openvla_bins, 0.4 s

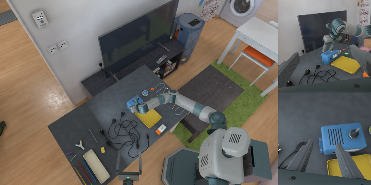R -59 122 1572, -35 -1 93, 89 -33 33, 56. L -64 415 1167, 2 -81 58, 100 2 0, 128. Camera 2287, 4 -52 -85

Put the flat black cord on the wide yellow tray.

83 157 145 127 164 168 111 128 128 128 128 128 128 255
